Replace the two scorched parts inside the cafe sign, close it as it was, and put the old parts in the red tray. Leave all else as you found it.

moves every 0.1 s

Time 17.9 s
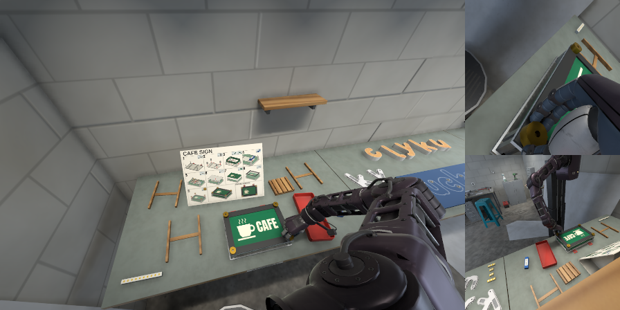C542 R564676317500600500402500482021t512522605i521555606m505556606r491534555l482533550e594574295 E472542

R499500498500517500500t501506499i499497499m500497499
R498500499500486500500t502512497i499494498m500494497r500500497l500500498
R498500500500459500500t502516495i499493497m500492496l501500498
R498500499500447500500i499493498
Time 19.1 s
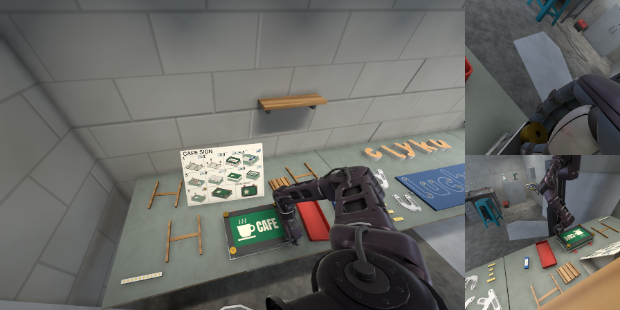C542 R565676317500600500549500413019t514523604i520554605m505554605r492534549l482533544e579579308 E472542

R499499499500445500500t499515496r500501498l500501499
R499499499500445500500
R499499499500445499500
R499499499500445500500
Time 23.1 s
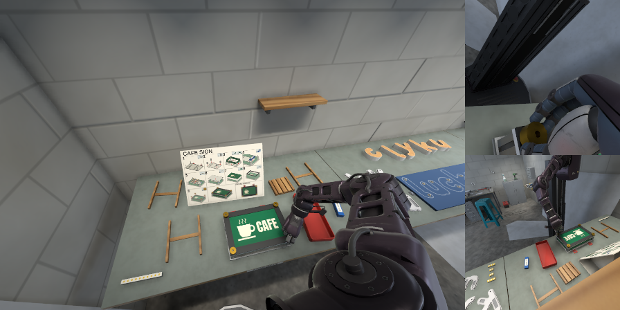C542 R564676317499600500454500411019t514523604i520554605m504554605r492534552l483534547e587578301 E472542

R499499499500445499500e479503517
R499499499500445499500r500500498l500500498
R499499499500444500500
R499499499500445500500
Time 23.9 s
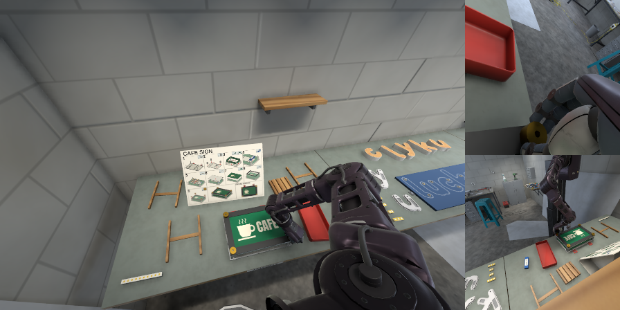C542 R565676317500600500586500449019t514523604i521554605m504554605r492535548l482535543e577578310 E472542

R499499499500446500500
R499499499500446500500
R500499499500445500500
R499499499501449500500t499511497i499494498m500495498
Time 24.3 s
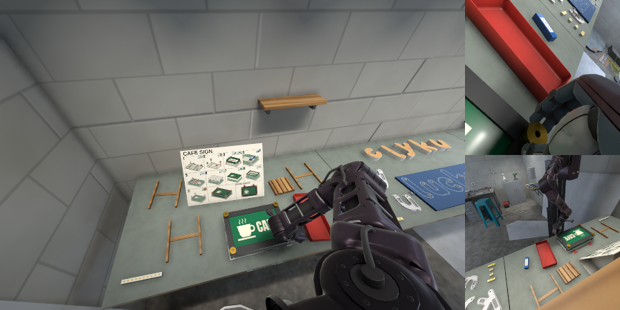C542 R564675317500600500594500535019t513523605i521554605m504554605r491536547l482535543e578577309 E472542

R499499499501463500500t500504499i500498499m500498499e507495497
R499499499500483500500t500499500i500501500m500501500
R499499500500514500500t500497500i500503500m500503500
R500500500500540500500t500496500i500503500m500503500
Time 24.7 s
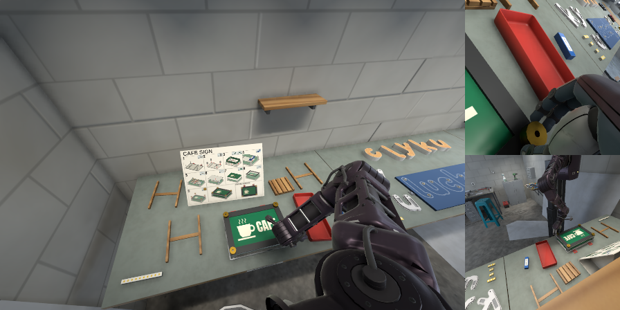C542 R564675317500600500591500541024t513521605i521557605m504557605r491536547l482535543e579576309 E472542

R499500500500552500500
R499499500500555500500i500502500m500502500r500500501l500499501
R500499499500555500500i499501500r500499504
R500500499500554500500t500501500m501501500r500499503l501498504
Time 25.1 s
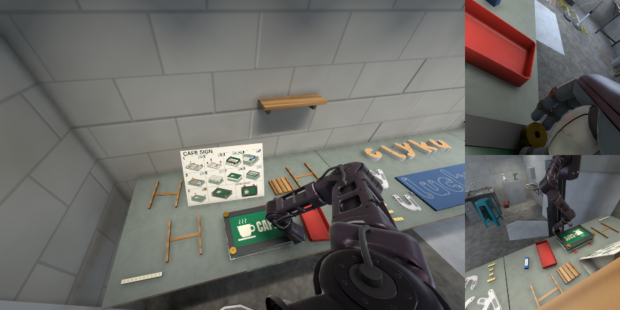C542 R565675317500600500596500473028t513519605i521559605m504559605r491535549l482535543e577578310 E472542

R499500499500554500500r500499506l500499503
R499499499500554500500l500499505e501502499
R499499499499554500500r500499504
R499499499500554500500r500500502l501499503
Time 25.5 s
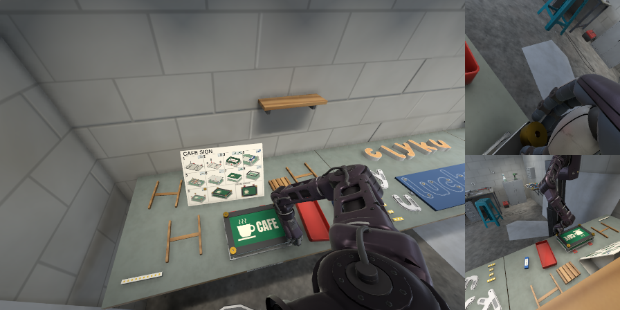C542 R565676317500600500538500408027t513520605i520559605m505559605r491534555l482533549e578579309 E472542

R499500498500555500500l501500501
R499499498500554501500l501500501
R499499499500553501500l500500501
R499499499500553500500
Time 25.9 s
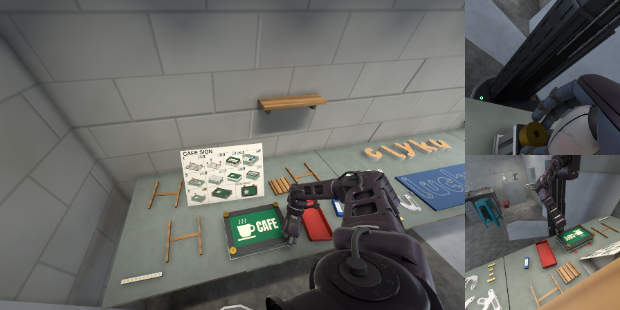C542 R564676317500600500461500408027t513520605i520559605m505559605r491534555l482533550e584579304 E472542

R499499498500554500500
R500499498500554500500t500505500i500495500m500495500
R500499498501554501500
R499500498501551501500t500505500i500494500m500495500
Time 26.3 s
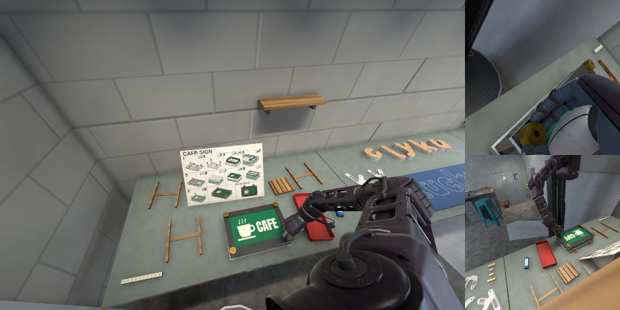C542 R564676317500600500407500464022t512522605i520556606m505556606r491534555l482533550e593576296 E472542

R499500498500536500500t500500499i500499500m500497500
R499499498500521500500t501507498i499497499m500497498l500500499
Rt502512497i499495498m500494497r500500498l501500498
R499500499500502500500t502516496i499492498m499492497
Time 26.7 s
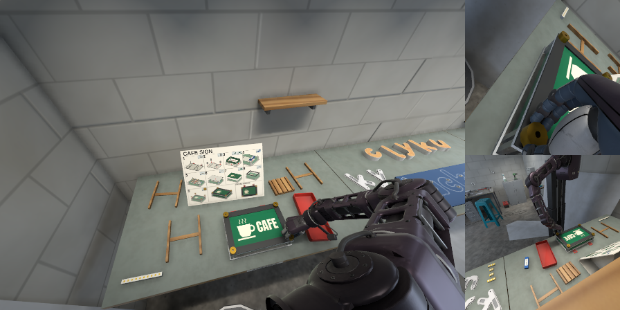C542 R565676317500600500400500491020t512523604i520555605m506555605r491534554l482533549e596573293 E472542

Rt502513496i499494498m499493497r500500497l501500498
Rt502510498i499495499m500494498l501500498
Rr500500498
Rr500500498l500500498
R498499499m500495498r500500498l500500498
R498499498
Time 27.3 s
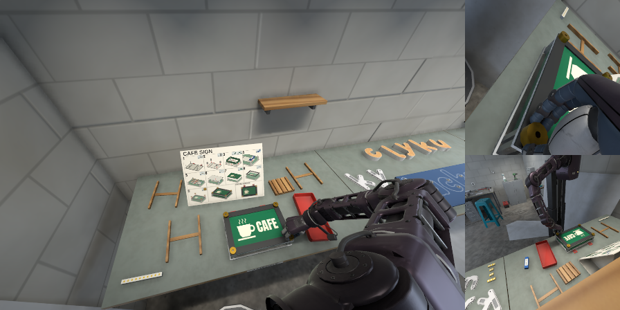C542 R564676317500600500400500491020t512523605i520554605m506555605r492534551l482533546e596573293 E472542

R498499498r500500498l500500498
hold
Rt502513497m499494498r500501498l500501499
Rt502515496l500501499
R498499498500488500500t502516495i499494498m500493497
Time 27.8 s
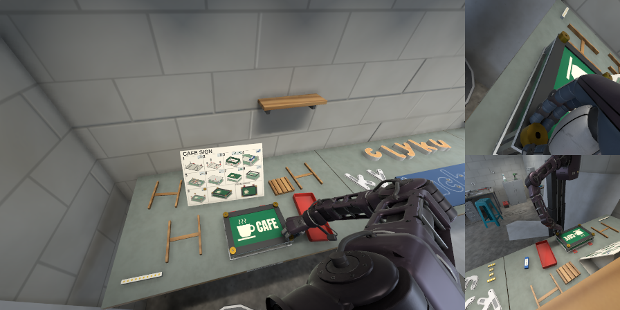C542 R564675317500600500400500491019t512523605i520554605m505555605r492534549l482533544e596573293 E472542

R497499499500467501500t503516495r500501499l500501499
R497499499500451501500e481511519
R498499499500445500500m500494498
R498499498500444499500
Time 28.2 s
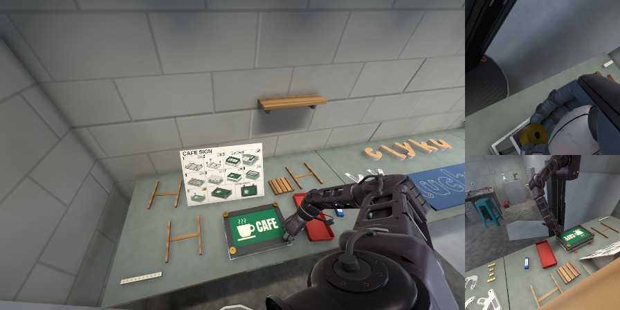C542 R564675316499600501423500436019t514522605i520553605m505554605r492535548l482534543e590576299 E472542

R498499498500444499500t500516495r500501499l500501500
R498499498499444499500
R498499498499444499500
R498499499500444500500
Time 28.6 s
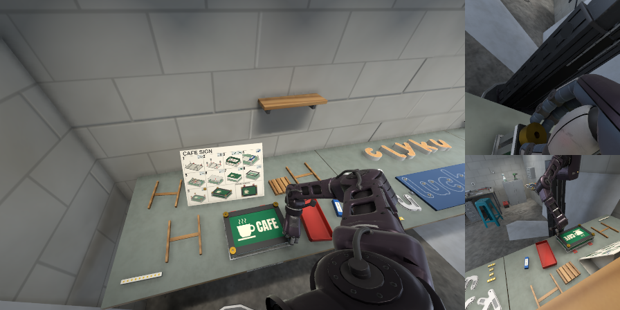C542 R564675316500600500493500400019t515522605i520554605m505553605r492536547l482535543e582579305 E472542

R498499498500444500500t498516495
R498499498500444500500e486496512
R498499499500444499500
R498499499500444499500e490493509
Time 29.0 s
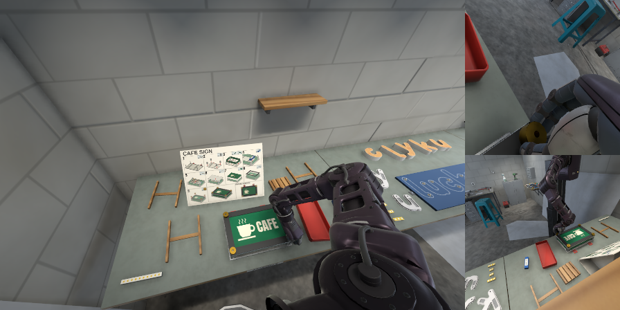C542 R564675316500600500559500419019t515523604i520554605m505554605r492536547l482535543e577578310 E472542

R498499498500444500500
R499499498499445500500
R499499499500445500500t497514496
R499499499500445500500
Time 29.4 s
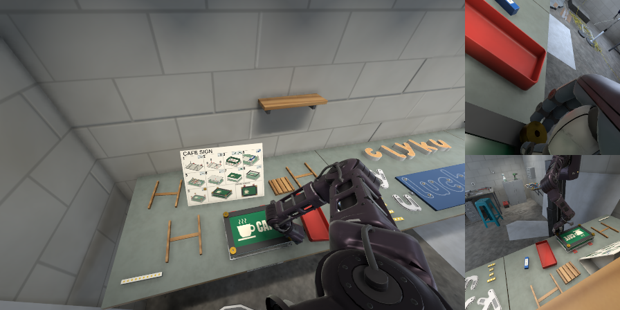C542 R564675317500600500600500497019t514524604i520555605m505555605r492536547l482535543e576577311 E472542

R499499498500445500500
R498499498500454500500t499507498i499496499m500496499
R498499498500470500500t501500500i500500501m500499500e511500492
R499500498500499500500t501497500i500502500m500502500
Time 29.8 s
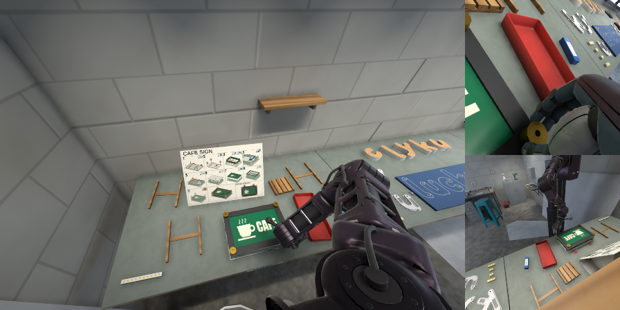C542 R564675317500600500584500554019t513524604i520556605m505555606r492536547l482535543e580576308 E472542

R499500499500531500500t500496500i500503500m500503500
R498500500500552500500i500502499
R498499500500560500500e490502506
R499499499500561500500m500501500r500499502l500499502
